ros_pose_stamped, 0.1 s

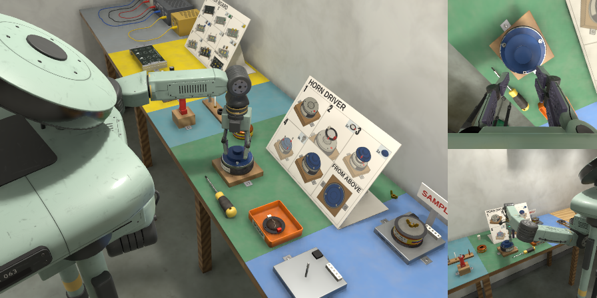R 686 154 120, 1 0 -100, 65 -76 0, 50. Base. Camera -5 -594 924, 51 60 -62, 76 -65 0
pose: {position: {x: 0.6856, y: 0.1543, z: 0.1199}, orientation: {x: -0.939, y: -0.345, z: -0.003, w: 0.001}}
gripper: {position: 0.0502}
base: {forward: 0.0000, left: 0.0000, turn_left: 0.000}

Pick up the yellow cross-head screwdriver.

pose: {position: {x: 0.6409, y: 0.1189, z: 0.1229}, orientation: {x: -0.895, y: -0.445, z: -0.003, w: 0.001}}
